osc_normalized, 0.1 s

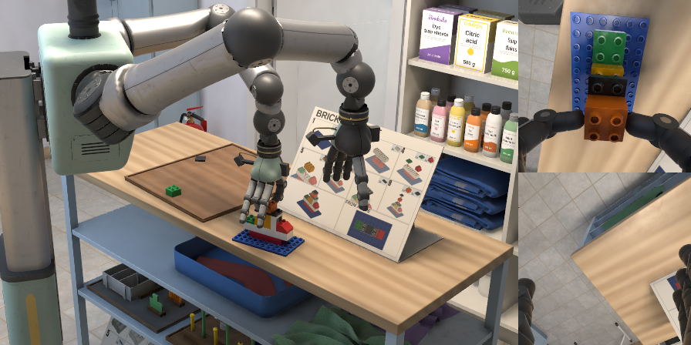R 550 -303 1143, 0 0 -100, 0 100 0, 126, tips 0 -75 145, 23 74 147, 0 74 147, -23 74 147. L 476 22 953, 1 -1 -100, 75 66 0, 32, tips 0 26 128, 23 -86 142, 0 -24 129, -23 -78 145. Base. Camera -65 -1720 1835, 26 88 -39, 96 -28 1

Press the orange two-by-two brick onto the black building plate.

[0.000, 0.000, 0.000, 0.000, 0.000, 0.000, -1.00, 0.000, 0.000, 0.000, 0.000, 0.000, 0.000, 0.000, 0.000, 0.000, 0.000, 0.000, 0.000, -0.022, 0.049, 0.034, 0.002, 0.003, -0.014, 0.32, 0.000, 0.000, 0.000, 0.000, 0.000, 0.000, 0.000, 0.000, 0.000, 0.000, -0.019, -0.019, 0.000, 0.000, 0.000]
